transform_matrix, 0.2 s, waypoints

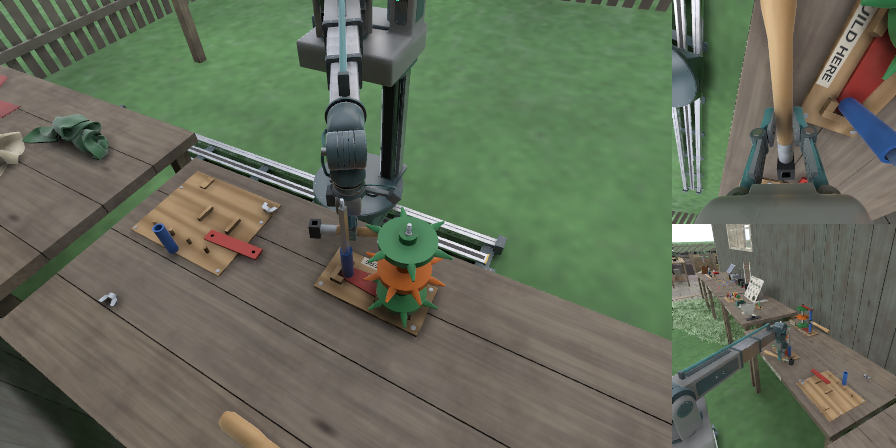R 672 365 812, 0 0 -100, 91 41 0, 21. Base. Camera 1124 645 1465, -53 -38 -76, -51 86 -7
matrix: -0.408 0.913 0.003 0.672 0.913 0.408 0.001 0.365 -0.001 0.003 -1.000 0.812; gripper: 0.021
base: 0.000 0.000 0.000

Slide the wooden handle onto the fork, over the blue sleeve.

matrix: -0.629 0.777 -0.001 0.681 0.777 0.629 0.000 0.358 0.000 -0.001 -1.000 0.865; gripper: 0.000
